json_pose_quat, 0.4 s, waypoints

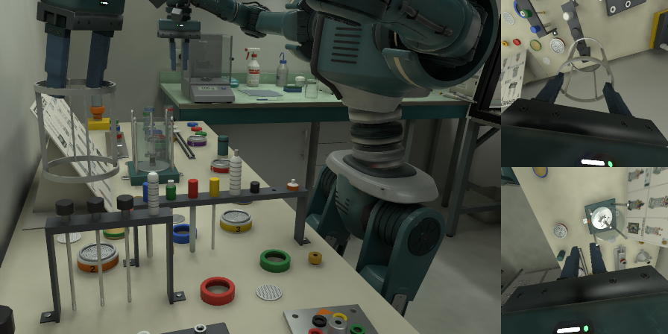R 361 -419 328, -1 0 -100, 100 0 -1, 20. L 604 194 364, 17 -10 -98, 52 85 1, 74. Base. Camera 578 796 449, -33 -89 -32, -94 33 5
{"right": {"position": [0.361, -0.419, 0.328], "rotation": [0.004, -0.707, -0.707, 0.003], "gripper": 0.020}, "left": {"position": [0.604, 0.194, 0.364], "rotation": [0.097, 0.271, 0.957, -0.024], "gripper": 0.074}, "base": [0.000, 0.000, 0.000]}

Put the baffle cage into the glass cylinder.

{"right": {"position": [0.360, -0.418, 0.328]}, "left": {"position": [0.604, 0.194, 0.365], "gripper": 0.080}, "base": [0.000, -0.014, -0.002]}
